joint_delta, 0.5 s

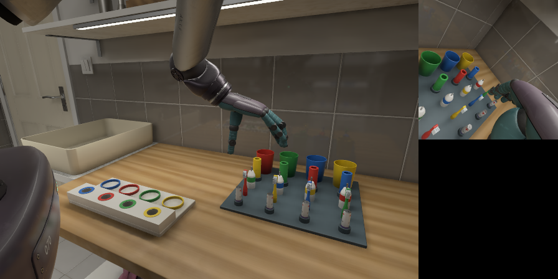R joints 8 55 57 106 77 -78 -54, 546 168 173, 14 -12 -98, 85 -50 18, 96, tips 15 -12 123, 21 106 124, 4 106 125, -13 107 122, -28 104 102. Torso joints 763. Base. Camera 196 -241 351, 46 84 -29, 87 -49 -3

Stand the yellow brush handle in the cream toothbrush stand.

R512514554475587514465500t500500500r500500500 B500500500
